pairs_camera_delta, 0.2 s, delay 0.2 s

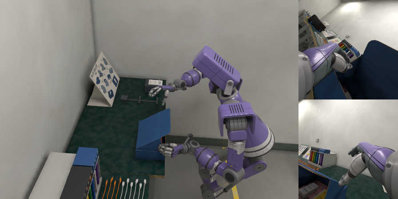R 56 2 1818, -49 85 -22, -68 -53 -51, 96, tips 15 -10 124, 21 102 125, 4 103 125, -13 104 122. L 68 277 1635, -96 -24 12, 19 -32 93, 0, tips 17 -41 123, 20 -54 123, 4 -51 125, -12 -46 119. Base. Camera 2065, 4 -81 -58

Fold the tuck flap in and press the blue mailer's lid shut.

R: position x=-2 y=+27 z=-72 rotation rx=+2.0 ry=+0.6 rz=-14.0 thumb thumb_x=+0 thumb_y=+0 thumb_z=+1 index index_x=+0 index_y=+2 index_z=-1 middle middle_x=+0 middle_y=+0 middle_z=+0 ring ring_x=+0 ring_y=-1 ring_z=+0 | L: position x=-1 y=+1 z=+1 rotation rx=-0.1 ry=+0.4 rz=-0.2 grip=+1 thumb thumb_x=-5 thumb_y=-36 thumb_z=-21 index index_x=-1 index_y=+17 index_z=-8 middle middle_x=+1 middle_y=+18 middle_z=-12 ring ring_x=+0 ring_y=+0 ring_z=+0 | base forward=+0 left=+0 turn_left=+0.0
